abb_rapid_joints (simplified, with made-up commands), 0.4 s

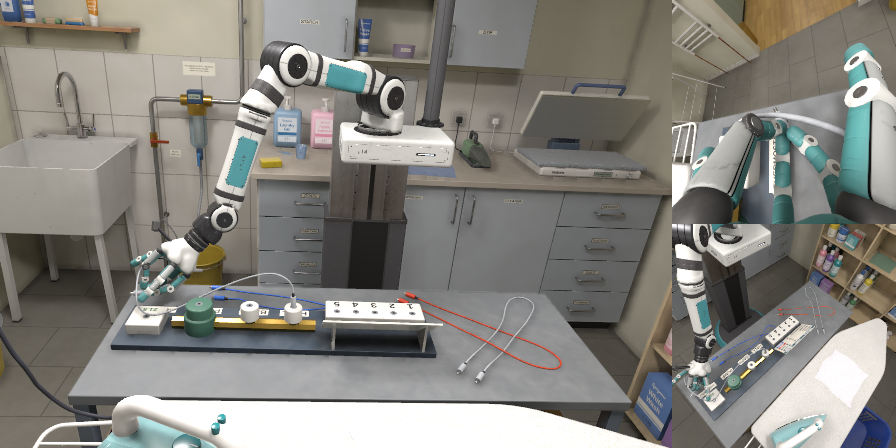R joints 51 68 90 -159 29 -7, 478 -586 54, 34 -69 -64, -23 60 -76, 4, tips 0 -8 144, 95 -31 142, 8 7 146, -8 8 146, -95 -31 142. Torso joints 892. Base. Camera 1527 -186 706, -91 5 -40, 3 100 6
MoveAbsJ [51.1,68.1,89.9,-159.4,28.9,-6.8], v10, fine, tool0;
g_MoveTo 3.8;
Set_thumb [0.0,-7.9,144.1];
Set_index [95.3,-30.9,142.1];
Set_middle [7.9,7.5,145.6];
Set_ring [-7.9,7.7,145.6];
Set_little [-95.3,-31.1,141.6];
Set_torso [892.0];
Set_base [0.0,0.0,0.0];

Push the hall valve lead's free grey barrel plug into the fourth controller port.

MoveAbsJ [51.1,67.7,90.2,-159.3,28.8,-7.0], v10, fine, tool0;
g_MoveTo 0.0;
Set_thumb [0.0,-6.1,143.1];
Set_index [90.0,-29.5,144.6];
Set_middle [3.9,4.5,143.6];
Set_ring [-2.9,4.7,143.6];
Set_little [-90.2,-29.7,144.3];
Set_base [-0.1,-0.1,0.0];
